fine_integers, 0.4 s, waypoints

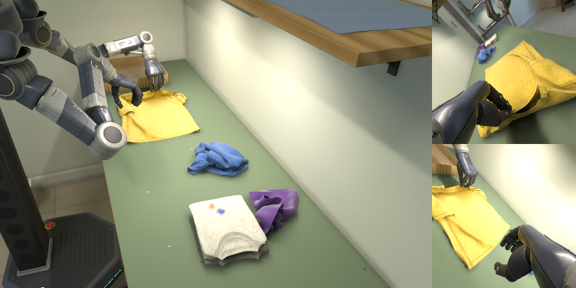R 377 0 964, 0 0 -100, 94 34 0, 36, tips 15 21 124, 21 72 125, 4 72 125, -12 72 122, -27 74 110. L 515 362 844, 1 -7 -100, -14 99 -7, 0, tips 14 -40 125, 24 -47 125, 5 -51 127, -13 -47 122, -27 -49 109. Base. Camera 353 -1200 1563, 25 79 -56, 96 -29 1
37688,34,96425,18011,25701,-22,3554,1484,2147,12402,2117,7190,12525,383,7213,12522,-1244,7243,12175,-2729,7438,10951,51495,36210,84446,-2219,31256,-1145,0,1413,-3967,12486,2371,-4733,12475,483,-5108,12709,-1263,-4740,12181,-2714,-4860,10907,0,0,0

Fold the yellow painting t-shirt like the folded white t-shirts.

37700,18,96419,18011,25701,-19,3571,1477,2131,12403,2114,7185,12527,381,7196,12517,-1242,7249,12172,-2716,7389,10950,51631,38559,83519,-2553,31204,-1401,0,1763,-6495,11441,2001,-3657,11992,481,-4060,12200,-1261,-4785,12175,-2704,-4856,10908,1,1,2
